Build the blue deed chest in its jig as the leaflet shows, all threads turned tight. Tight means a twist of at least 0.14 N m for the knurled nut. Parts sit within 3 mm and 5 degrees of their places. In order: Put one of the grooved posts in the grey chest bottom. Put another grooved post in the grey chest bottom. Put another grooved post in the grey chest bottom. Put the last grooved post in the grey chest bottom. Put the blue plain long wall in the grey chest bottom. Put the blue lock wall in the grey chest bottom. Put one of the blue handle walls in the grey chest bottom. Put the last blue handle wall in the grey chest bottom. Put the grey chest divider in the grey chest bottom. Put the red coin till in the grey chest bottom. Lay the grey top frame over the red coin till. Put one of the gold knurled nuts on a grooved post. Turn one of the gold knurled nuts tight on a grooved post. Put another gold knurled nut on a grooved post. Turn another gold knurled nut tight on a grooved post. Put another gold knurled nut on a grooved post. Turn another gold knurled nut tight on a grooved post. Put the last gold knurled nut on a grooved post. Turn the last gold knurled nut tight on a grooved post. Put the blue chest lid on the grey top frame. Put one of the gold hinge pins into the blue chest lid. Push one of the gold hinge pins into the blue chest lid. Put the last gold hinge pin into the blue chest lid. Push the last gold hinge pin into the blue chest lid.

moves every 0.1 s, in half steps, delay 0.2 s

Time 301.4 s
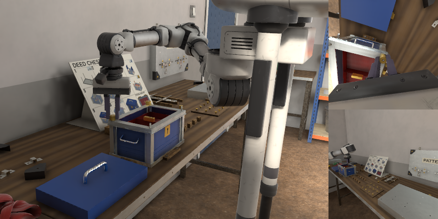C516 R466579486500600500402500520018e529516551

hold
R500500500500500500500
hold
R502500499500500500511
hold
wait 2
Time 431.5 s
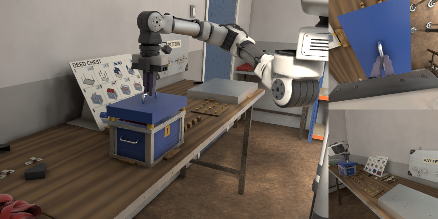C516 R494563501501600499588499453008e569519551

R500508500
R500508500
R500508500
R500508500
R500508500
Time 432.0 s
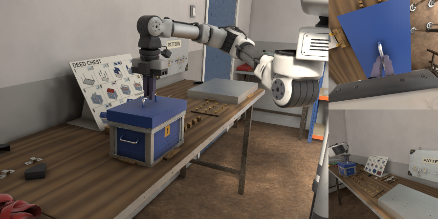C516 R494567501501600500588499453008e568521551

R502508499
R502508499e500498500
R500508500e500498500
R500506500
hold
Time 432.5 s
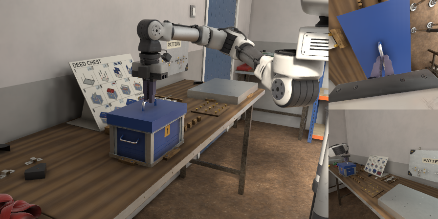C516 R494570501501600500588499453008e569522552

hold
R500498500
hold
hold
hold
R500500500500500500532
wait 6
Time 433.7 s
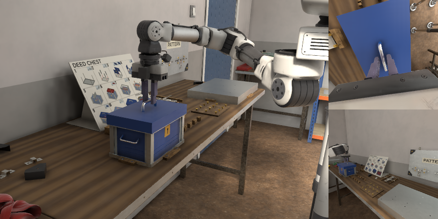C516 R494570501501600500588499453035e568522552

hold
R500496500
R500480500
R498462501502500499500
R495456510507500496500
R484460524515500493500
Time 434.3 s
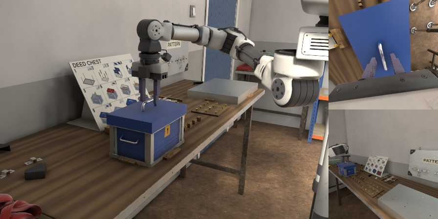C516 R494567501501600500588499453040e568520551

R465470545527500485500e456456461
R449480567540500479500e436454447
R441488579547500475500e423464437
R437494583550500473500e418478431
R435498584552500472500e415494428
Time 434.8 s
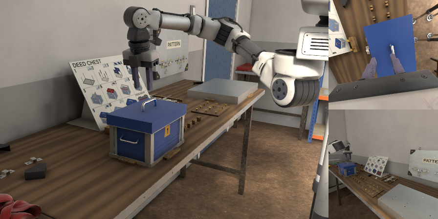C516 R485558513513596523588499453040e555510540

R437504583553498473500e417496421
R437520580552498474500e420510421
R441538576549498477500e421534428
R448570565543498479500e428564443
R459592551534498484500e438580458
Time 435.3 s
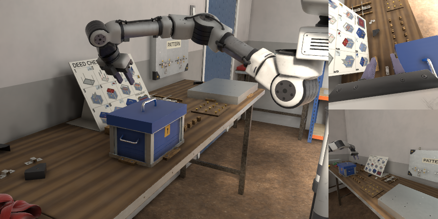C516 R468560535535570562588499452040e533513520

R473602531522498489500e457580474
R486596517512498495500e474566488
R494574508
R498548501
R500524500
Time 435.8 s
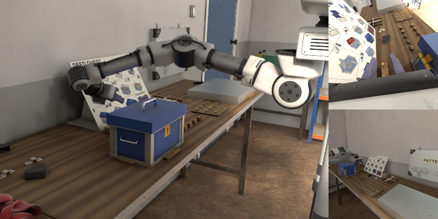C516 R460584544541550576588500452040e522531513

R500508500500500500500
hold
hold
R494508508500500500490
R490516516
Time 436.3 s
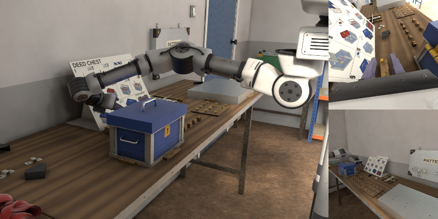C516 R460588544541550576588500452040e522533513

R497528521
R507532523500498500500
R510528518
R508522512
R502512506
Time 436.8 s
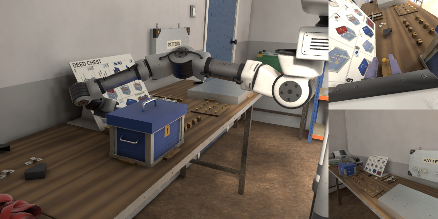C516 R460595550541550576588500453030e522537515

hold
hold
hold
R500500500500500500469
hold
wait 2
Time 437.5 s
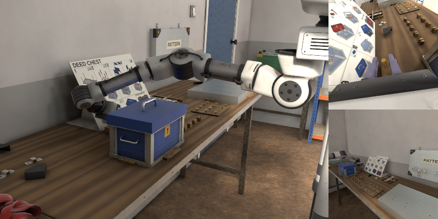C516 R460596550541550576588500453030e522538515

hold
hold
R500488500
R500468500
R500448500e504466499
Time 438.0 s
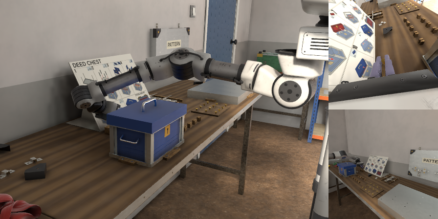C516 R460595550541550576588500453010e522537515

R502436499e507458499
R508432501491500505500e519448516
R521438503476502512500e542436540
R535454504460502521500e570432567
R547476502447500530500e598440590
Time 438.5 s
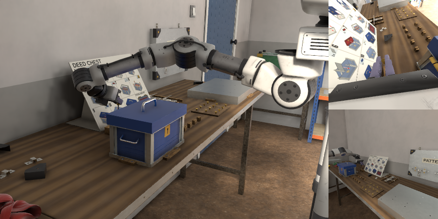C516 R463580550538558572588500453010e528525520

R552496503438500535500e614460600
R555508500433502536500e623482598
R553514497430502536500e629506593
R551516496430500536500e631528586
R553514497433500536500e631550577
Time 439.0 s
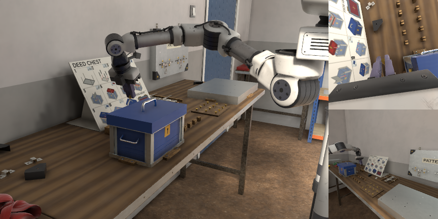C516 R476578550515595527588500453010e558516544

R554512496433502536500e630570566
R550510497436500533500e617582550
R543508498444500530500e598584535
R534504500455500525500e573572521
R523502499470500517500
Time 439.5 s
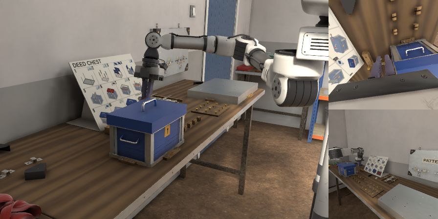C516 R490580550484594470588500452010e589533560

R513502500482500510500
R506502500
hold
hold
hold
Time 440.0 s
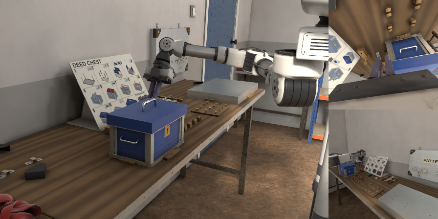C516 R493581550476587456588500452010e596541562

hold
hold
R500502500
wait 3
R499502498
R499504496
R498506494
R498508494
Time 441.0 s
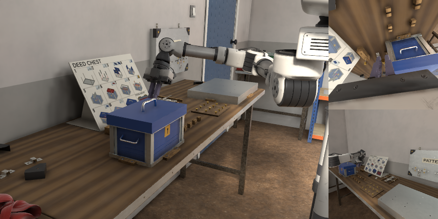C516 R493581549476587456588500452010e596541562

R498508494499500498500
R496508495
R496506495
R498506494
R498508494
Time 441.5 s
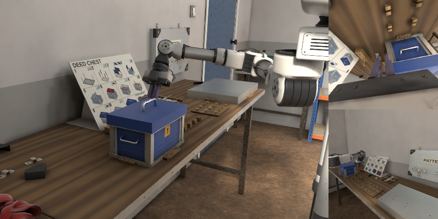C516 R492583548477587456588499452010e595543562

R498508494
R496506493
R496502493
R495500491
R495500491
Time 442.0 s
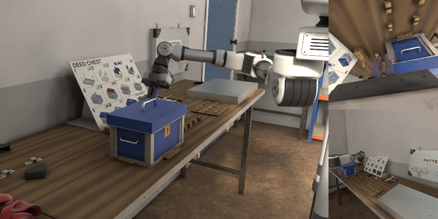C516 R491585546477587456588499452010e595544562

R495500491e494494500
R496500493e497494500
R496500493e497498500
R495500491498500501500e497498500
R495500491e497498500
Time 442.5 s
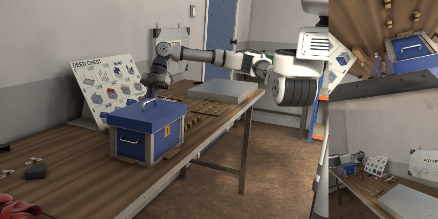C516 R490585544477587456588499452010e594543561

R495500491e497500500
R496500493
hold
hold
hold
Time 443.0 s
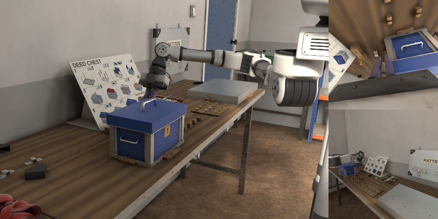C516 R489585542476586455588500452010e593543561

R500500500500500500510
R500500500500500500507
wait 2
R504500507
R513500521
R512502527499500496500
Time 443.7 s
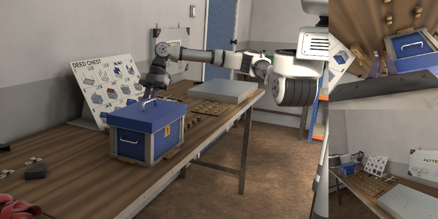C516 R489585542476586455588500452017e594543561

R505504522497500490500
R496508514493500485500
R491508508490500482500
R490508506490500482500
R490508506491500484500
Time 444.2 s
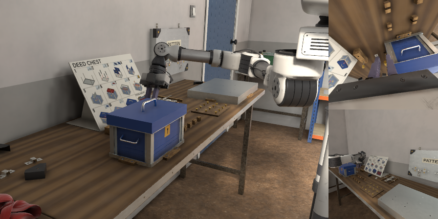C516 R490586547483586452588490453017e588544561

R493506504494500490500e469496495
R497502500498500494500
R500500500
hold
hold
